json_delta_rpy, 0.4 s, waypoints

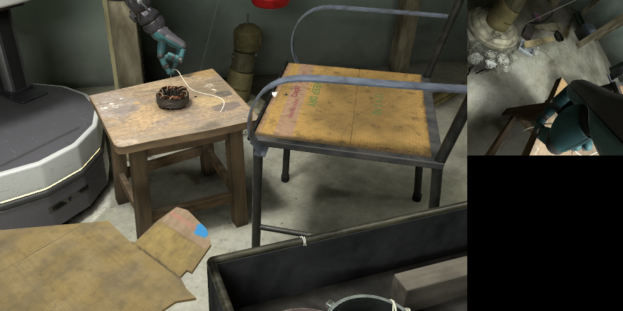R 377 382 377, 9 -25 -96, 48 86 -18, 0, tips 19 43 120, 21 54 120, 5 29 74, -8 26 70, -17 29 63. Camera 1339 -636 939, -50 69 -53, 81 58 -1

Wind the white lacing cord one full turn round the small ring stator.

{"arm": {"position": {"x": -0.6, "y": -0.3, "z": 40.9}, "rotation": {"roll": -0.7, "pitch": 0.2, "yaw": 0.1}, "thumb": {"thumb_x": 1.1, "thumb_y": 7.4, "thumb_z": -3.1}, "index": {"index_x": -0.2, "index_y": -8.7, "index_z": -3.6}, "middle": {"middle_x": 0.1, "middle_y": -0.3, "middle_z": 0.8}, "ring": {"ring_x": -0.3, "ring_y": -0.1, "ring_z": -1.9}, "little": {"little_x": 0.9, "little_y": 0.3, "little_z": 1.0}}}
